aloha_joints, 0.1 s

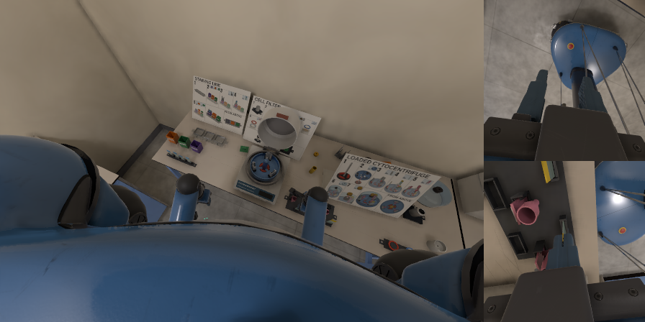R joints 9 -14 102 0 -87 93, 340 -256 77, 0 0 -100, -98 20 0, 0. L joints 3 -31 139 0 -108 1, 235 223 221, 0 0 -100, 6 -100 0, 44. Torso joints 828. Base. Camera 92 13 955, 46 10 -88, 20 -98 0
[0.048, -0.547, 2.428, 0.000, -1.885, 0.012, 0.47, 0.150, -0.248, 1.777, -0.003, -1.526, 1.620, 0.00, 0.828, 0.000, 0.000, 0.000]

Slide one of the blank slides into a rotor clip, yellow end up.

[0.048, -0.547, 2.428, 0.001, -1.885, 0.012, 0.47, 0.152, -0.250, 1.795, -0.001, -1.544, 1.619, 0.00, 0.828, 0.000, 0.000, 0.000]
